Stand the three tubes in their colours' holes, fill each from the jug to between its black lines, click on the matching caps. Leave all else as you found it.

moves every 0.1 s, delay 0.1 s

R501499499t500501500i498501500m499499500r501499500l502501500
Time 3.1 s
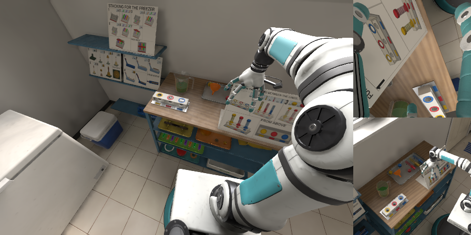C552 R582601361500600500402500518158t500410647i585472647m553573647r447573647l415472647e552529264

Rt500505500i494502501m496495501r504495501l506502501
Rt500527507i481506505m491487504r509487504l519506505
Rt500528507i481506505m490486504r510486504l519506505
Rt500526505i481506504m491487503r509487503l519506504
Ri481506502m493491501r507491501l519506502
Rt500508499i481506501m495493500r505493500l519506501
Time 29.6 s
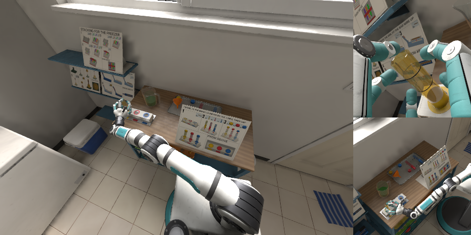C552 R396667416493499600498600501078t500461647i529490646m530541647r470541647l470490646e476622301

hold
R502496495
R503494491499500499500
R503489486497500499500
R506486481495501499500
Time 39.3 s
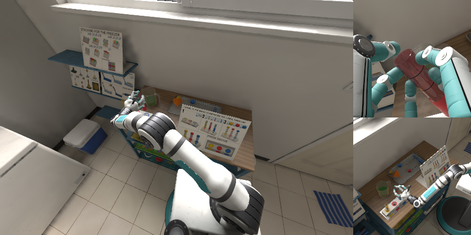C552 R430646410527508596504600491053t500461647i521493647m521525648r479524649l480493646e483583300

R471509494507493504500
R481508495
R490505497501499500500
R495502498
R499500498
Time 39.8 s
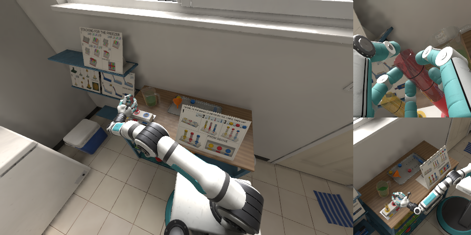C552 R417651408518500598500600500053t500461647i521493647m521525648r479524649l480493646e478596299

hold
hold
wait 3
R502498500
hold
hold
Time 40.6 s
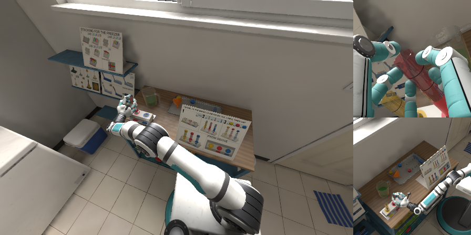C552 R417651408518500598500600500053t500461647i521493647m521525648r479524649l480493646e478596299

hold
R501499497
R500500496499500501500
R499502496
R500503498499500500500
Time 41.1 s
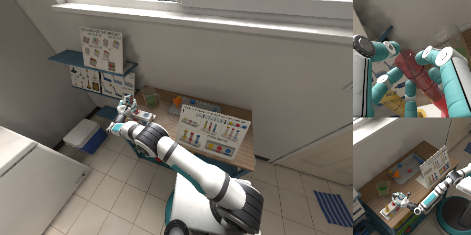C552 R416651408518501598499600499053t500461647i521493647m521525648r479524649l480493646e477596298

R501504499
R501504499
R501505498
R501504498
R502504499500500501500
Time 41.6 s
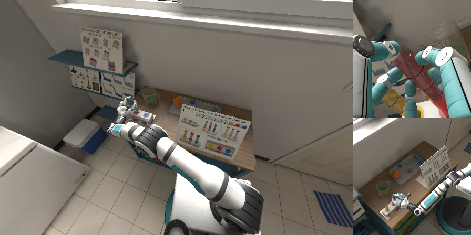C552 R416655407518502598500600498053t500461647i521493647m521525648r479524649l480493646e477598298

R502504500
R503504500
R503503500500500501500
R503503499
R503503499499500501500
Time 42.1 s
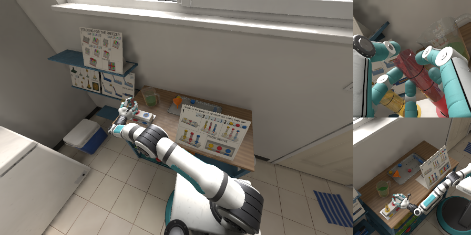C552 R417657408518502598498600498053t500461647i521493647m521525648r479524649l480493646e477599299

R503504499
R503504500500500501500
R503504500500500501500
R503504500499500501500
R502504499
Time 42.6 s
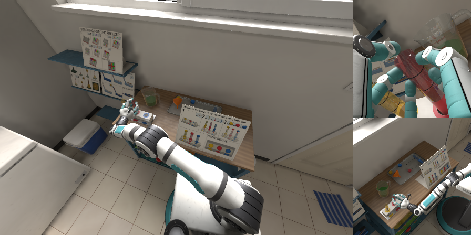C552 R418660408518504598497600497053t500461647i521493647m521525648r479524649l480493646e477600299

R501504499
R501504499
R501504499
R501504498
R501504498
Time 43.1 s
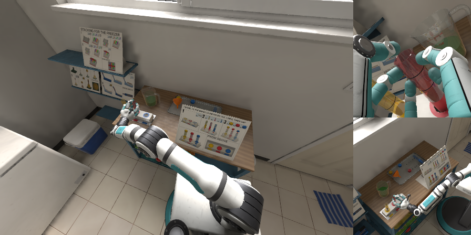C552 R418663409518504598496600496053t500461647i521493647m521525648r479524649l480493646e477602300

R500503498501500499500
R498503497
R497503497501500498500
R498502497
R499503497501500499500
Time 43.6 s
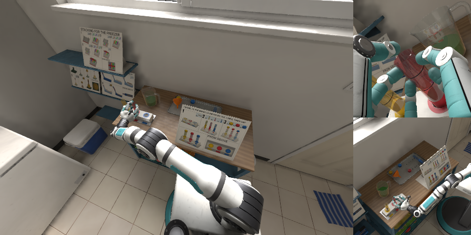C552 R417666408518503598499600497052t500461647i521493647m521524648r479524649l480493646e476606299

R500503498
R501503499
R502498499
hold
hold
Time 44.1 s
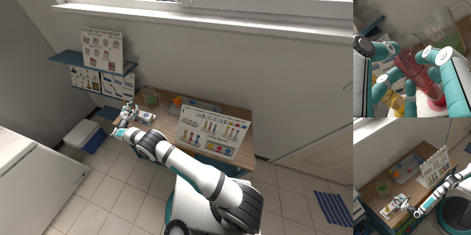C552 R416666408518502598499600498051t500461647i521492647m521523648r480523648l480492646e475608299

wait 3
Ri508497499m507510500r493510500l492497499
Rm506508500r494509500
R501499499m506508499r494508499
Ri508498500m506510499r494509499l492498500
Ri503500501m505511499r495510499l496500501
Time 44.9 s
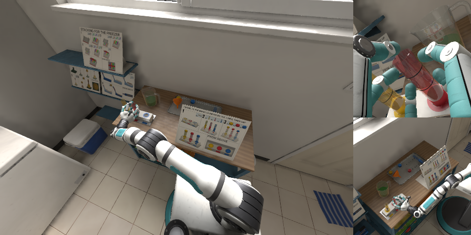C552 R416667408518502598499600498064t500461647i528490646m527531647r474531648l473490645e476607299

Rr496509499l498501501
Ri499501501m501505500
Rl501501501
Rr500501500
hold
hold
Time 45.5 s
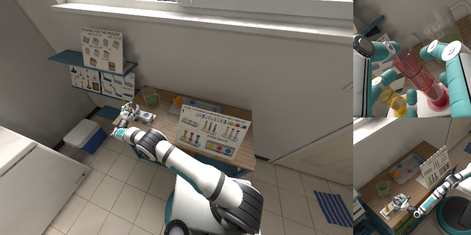C552 R416667408518502598499600498078t500461647i529490647m530541647r470541647l470490647e476607299

R501496496
R500493492499500500500
R500489486497500500500
R501484481495500500500
R508477480493502499500
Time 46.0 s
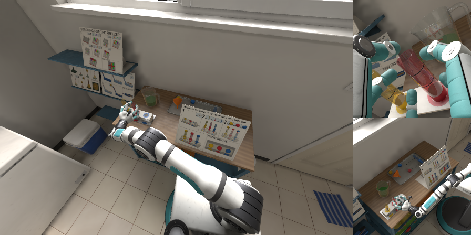C552 R416664404518505598499600495078t500461647i529490647m530541647r470541647l471491647e475603298

R517473482491504497500
R530469488489506494500
R540466493488508492500
R548464497487509492500
R551463498487510492500
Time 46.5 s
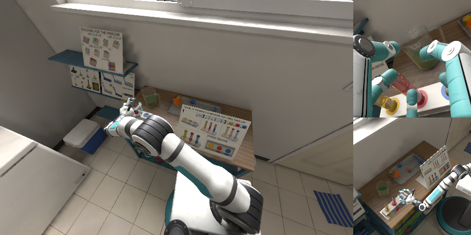C552 R433647396530523593508596473078t500461647i529490647m530541647r470541647l471491647e485573293

R552463498487510493500
R551464498487509495500
R552463499487509496500
R553462499487509498500
R554463499487508499500
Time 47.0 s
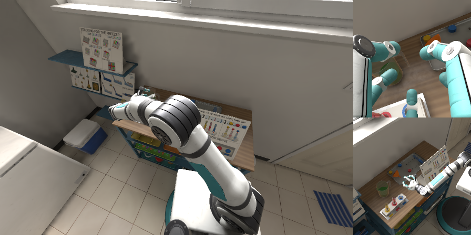C552 R461628395546541579509586450078t500461647i529490647m530541647r470541647l471491647e502552289

R554465500487508500500
R553475502486508501500
R552487505486508501500
R552503510485508500500
R551516515483508500500
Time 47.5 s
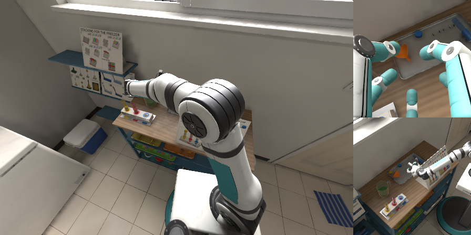C552 R487618396554558561501572431078t500461647i529490647m530541647r470541647l471491647e515543287

R551524517483508501500
R551528517483508502500
R552529517484507503500
R552529517484506505500
R553529517485506507500
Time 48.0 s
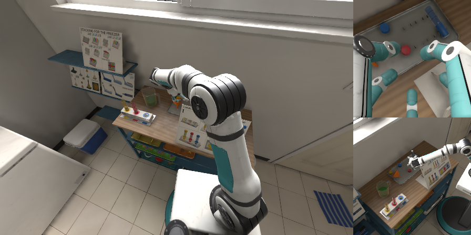C552 R515633404558575531487546412078t500461647i529490647m530541647r470541647l471491647e522547299

R553530517487506508500
R552530517488505508500
R551529517489505509500
R552529516491505511500
R553529516493504512500
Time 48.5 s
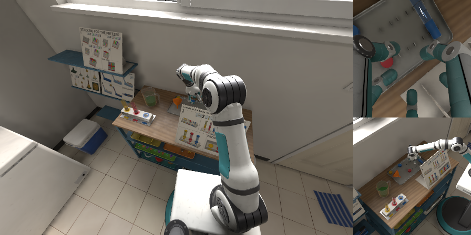C552 R543651413546589505472520406078t500461647i529490647m530541647r470541647l471491647e533557314

R552529516494503512500
R551529516496502513500
R552529516498502513500
R552529515499501513500
R546526513501501511500
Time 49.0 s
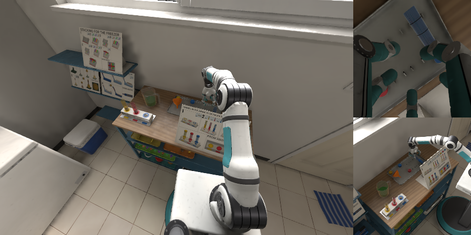C552 R571668421523597495464503407078t500461647i529490647m530541647r470541647l471491647e550572327

R538521511502501509500
R525513507501500507500
R515508503501500504500
R507503501
hold
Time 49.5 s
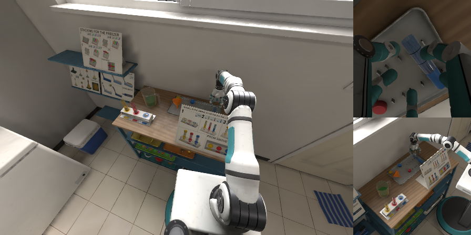C552 R585677426510599496464500407078t500461647i529490647m530541647r470541647l471491647e562585332

hold
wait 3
R500499498
hold
R500499499
R500499499
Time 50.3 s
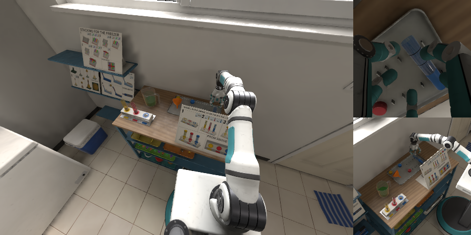C552 R585677426510599496463500407078t500461647i529490647m530541647r470541647l471491647e562585332

hold
hold
R501503498
R502509497
R503518496
R503524495
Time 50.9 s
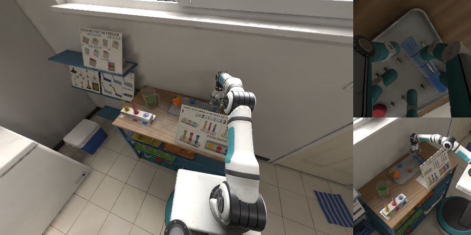C552 R585680426510599496463500407078t500461647i529490647m530541647r470541647l471491647e562586332

R503528495500500501500
R503528496
R503522498
R502515498
R502508498
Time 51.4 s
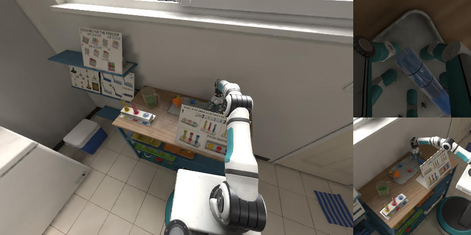C552 R587694424509599496463500407078t500461647i529490647m530541647r470541647l471491647e564592334

R501504498
hold
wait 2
Ri492503501m493491501r507491501l508502501
Ri488504498m495494503r505494503l512504497
Ri487504497m493491501r507491501l513504496
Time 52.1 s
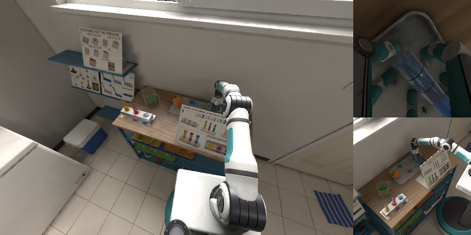C552 R587696424509599496463500407076t500461647i528491647m529540647r471540647l472491647e564593334

Ri486505494m492489499r508489499l515505494
Ri485504492m491488497r509488497l515504493
Ri484503492m491488497r509488497l515503493
Rm490488496r510488496
Rm490490496r511489496
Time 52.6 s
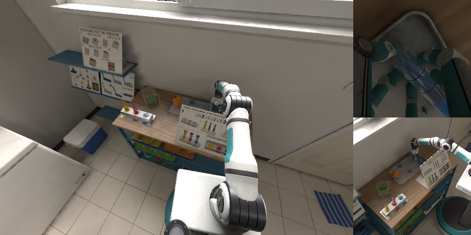C552 R587696424509599496463500407057t500461647i521494646m522528648r478527648l480494646e564593334

Rr511491496
Ri485505492m490494497r510494496l514505492
hold
hold
R501497499
R501494499
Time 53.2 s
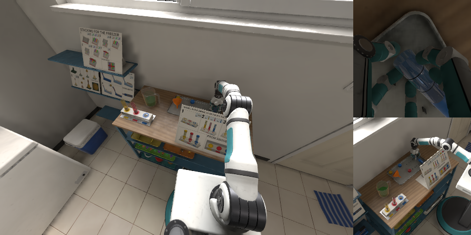C552 R587696424509599496463500407053t500461647i521493646m521525648r479525648l480493646e564593334

R500486498
R498478498500500499500
R492468497500501496500
R485460495501501493500
R475455493502501489500
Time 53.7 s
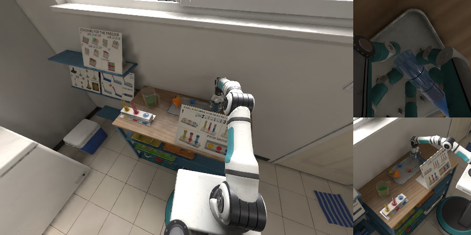C552 R585687424512599496463501407053t500461647i521493646m521525648r479525648l480493646e562587332

R466453491502502485500
R460452490504502483500
R458452489506501482500
R458453489508500482500
R458454489510500483500
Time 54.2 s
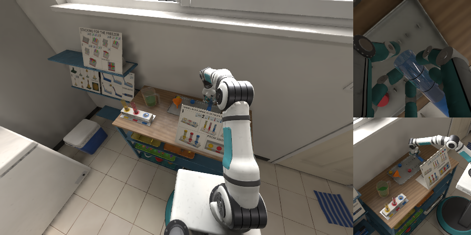C552 R568662420539592502463518409053t500461647i521493646m521525648r479525648l480493646e546566323

R458453488513500484500
R458453488515499485500
R457456488517497487500
R456460488518496488500
R453469487518494489500
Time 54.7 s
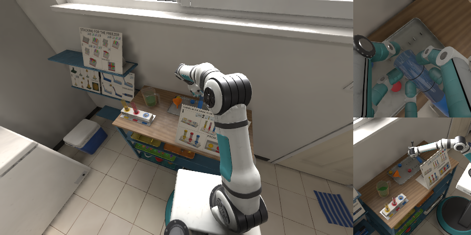C552 R542634415565571528477554419053t500461647i521493646m521525648r479525648l480494646e529550306

R448480487518492490500
R445490487517490492500
R443497487517489494500
R442500487517488495500
R441501486518486497500
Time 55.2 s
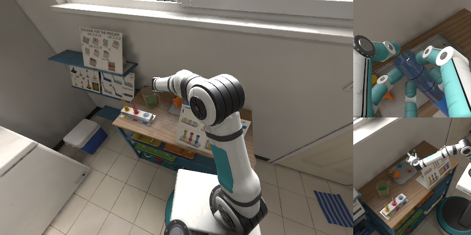C552 R515626411567548557498578437053t500461647i521493646m521525648r479525648l480494646e520547298

R440501486518485499500
R440501486518484501500
R441502487518484503500
R442503488517483505500
R445511489515482506500
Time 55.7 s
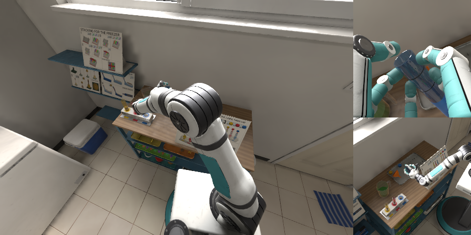C552 R481626405548522585512594469053t500461647i521493646m521525648r479525648l480494646e508551293

R449519491513482507500
R454530493511483508500
R458537495509483508500
R462537496506486506500
R468533497504489505500
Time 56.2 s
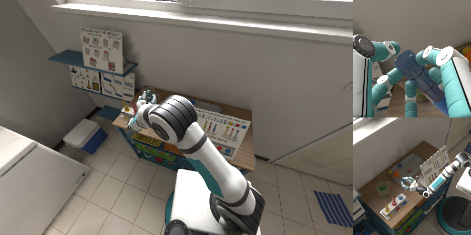C552 R450641402513503599504600496053t500461647i521493646m521525648r479525648l480494646e493565296

R475524497503493504500
R483516497501496502500
R490508497
R495503498
hold
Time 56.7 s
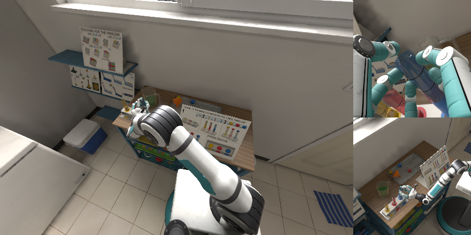C552 R439651401504500600500600500053t500461647i521493646m521525648r479525648l480494646e488573298

R500499499
hold
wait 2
R500499498498500501500
R500500498496500501500
R501501498497500501500
